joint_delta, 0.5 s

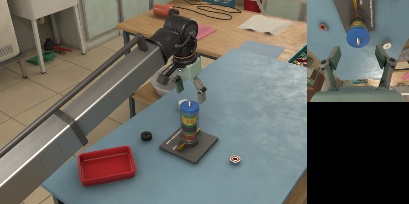R joints 6 108 258 258 0 -96 0, 1020 -110 197, 21 -2 -98, 11 99 0, 76. Torso joints 449. Base. Camera 219 -646 788, 64 55 -54, 63 -77 -4

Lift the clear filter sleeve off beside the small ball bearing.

R499471493493500529500500 B500500500
